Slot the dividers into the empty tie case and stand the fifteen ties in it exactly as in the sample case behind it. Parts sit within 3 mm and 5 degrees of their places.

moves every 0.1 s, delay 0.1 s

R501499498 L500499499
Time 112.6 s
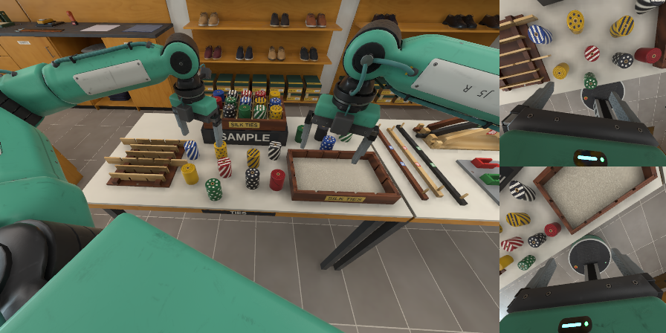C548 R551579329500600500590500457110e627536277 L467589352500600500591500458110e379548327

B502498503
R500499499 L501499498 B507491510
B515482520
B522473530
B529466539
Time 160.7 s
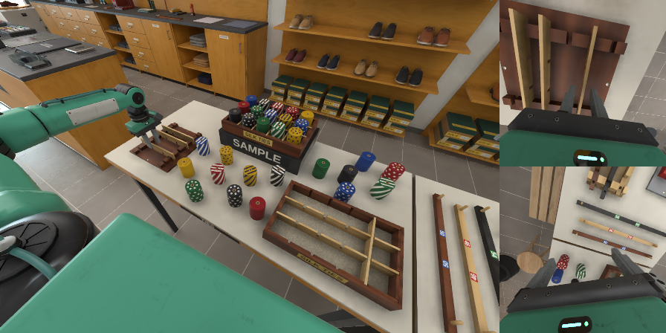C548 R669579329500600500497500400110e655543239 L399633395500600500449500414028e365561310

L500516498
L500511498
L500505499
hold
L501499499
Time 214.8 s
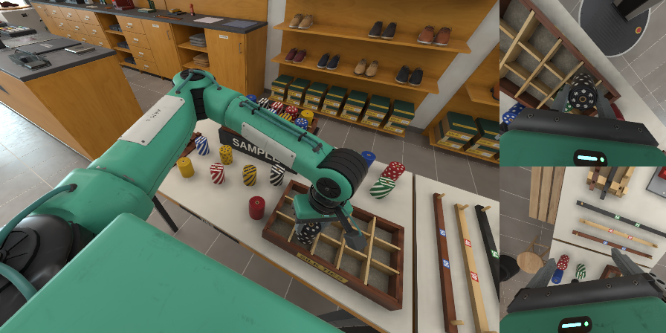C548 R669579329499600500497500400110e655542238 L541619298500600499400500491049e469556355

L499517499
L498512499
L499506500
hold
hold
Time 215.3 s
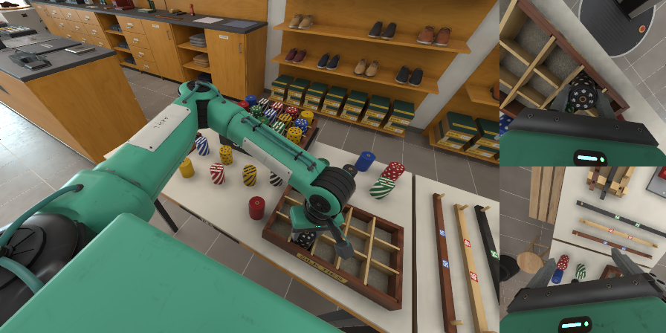C548 R669579329499600500497500400110e655542238 L541629298500600500400500491049e469562355

hold
L499499500
hold
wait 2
L499499499500500500521
hold
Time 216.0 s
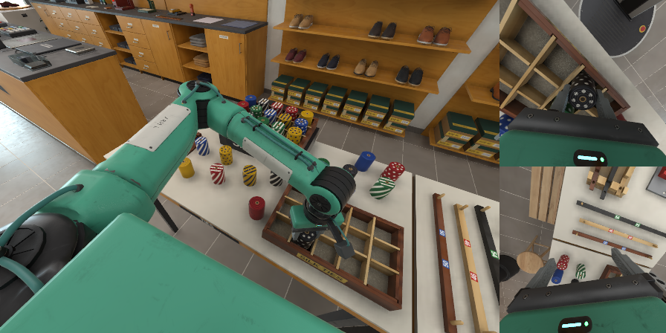C548 R669579329499600500497500400110e655542238 L541629298500600500400500491049e469562355

hold
hold
hold
L498492499
L498482500500500499500
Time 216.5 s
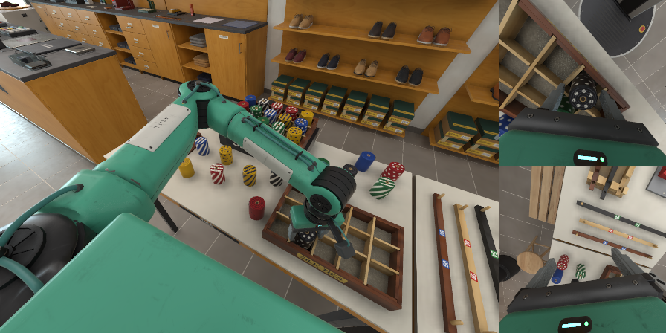C548 R669579329499600500497500400110e655542238 L541629298499600499400499491070e469562355

L496469504
L491461510
L482465525500499500500
L472476541
L465487551
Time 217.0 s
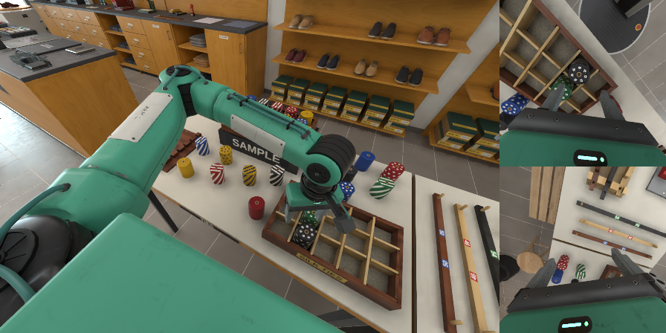C548 R669580329499600500497500400110e654542239 L536613306500600500400500491070e461553356

L462495554e437497499
L463498554501499500500
L464499553
L464500553
L464502553500499501500
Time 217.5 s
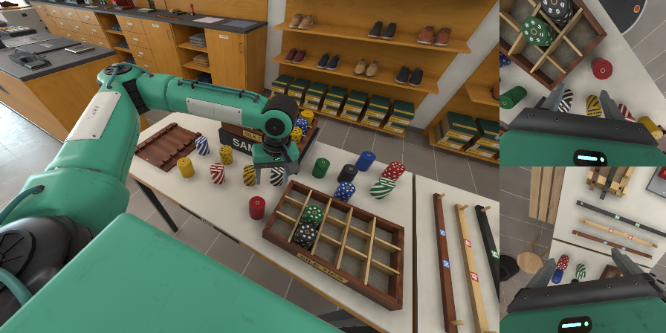C548 R669579329499600500497500400110e655542238 L516610334501600500401501490070e428552354

L467511548e464505489
Re499500504 L472521541501499500500
Re499497503 L482523527e484511495
L492520511
L497514502
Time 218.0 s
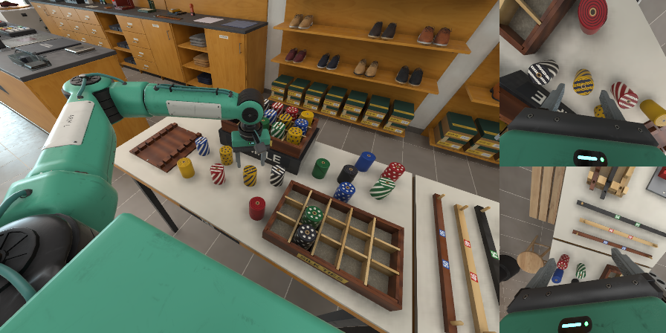C548 R669579329500600500497500400110e655542238 L502619355500600500401500489070e410556349

hold
L500500499
hold
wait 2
L499507499
L499514499
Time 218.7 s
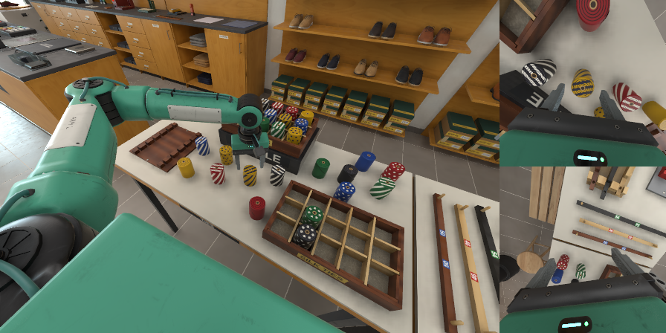C548 R669579329500600500497500400110e655542238 L502622355500600500401500489070e410558349

L499518500
L499518500
L499515499
L500511499
hold
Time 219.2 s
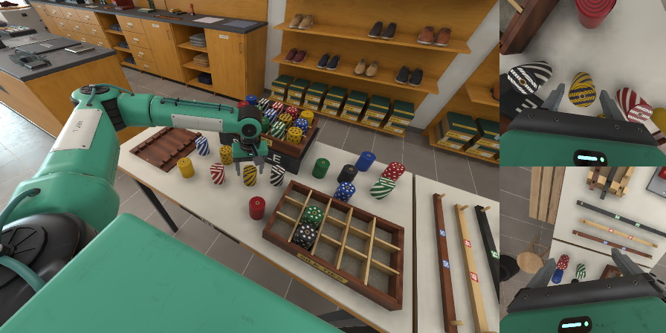C548 R669579329500600500497500400110e655542238 L502631355500600500401500489070e410562349

L499501500
hold
hold
L500499499500500500470
hold
